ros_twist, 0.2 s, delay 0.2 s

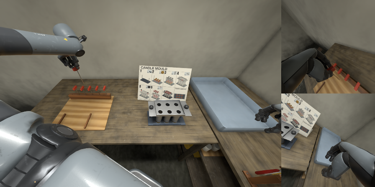R 511 -325 295, -1 -1 -100, 99 13 -1, 34, tips 17 22 123, 26 72 125, 6 72 124, -13 40 66. L 421 657 347, 10 2 -99, 11 -99 -1, 8, tips 17 -36 123, 25 -61 125, 6 -60 124, -14 -43 56. Base. Head 27 45. Camera 123 37 646, 63 32 -70, 46 -89 0

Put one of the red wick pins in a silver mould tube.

right_twist: {linear: {x: 0.000, y: 0.000, z: 0.000}, angular: {x: 0.00, y: 0.00, z: 0.00}}
right_gripper: {position: 0.034}
right_thumb: {thumb_x: 0.000, thumb_y: 0.000, thumb_z: 0.000}
right_index: {index_x: 0.000, index_y: 0.000, index_z: 0.000}
right_middle: {middle_x: 0.000, middle_y: 0.000, middle_z: 0.000}
right_ring: {ring_x: 0.000, ring_y: 0.000, ring_z: 0.000}
left_twist: {linear: {x: 0.065, y: -0.228, z: -0.019}, angular: {x: 0.04, y: 0.00, z: -0.45}}
left_gripper: {position: 0.000}
left_thumb: {thumb_x: 0.000, thumb_y: 0.000, thumb_z: 0.000}
left_index: {index_x: 0.000, index_y: 0.000, index_z: 0.000}
left_middle: {middle_x: 0.000, middle_y: 0.000, middle_z: 0.000}
left_ring: {ring_x: 0.000, ring_y: 0.000, ring_z: 0.000}
cmd_vel: {linear: {x: 0.000, y: 0.000}, angular: {z: 0.00}}
head: {pan: 0.00, tilt: 0.00}
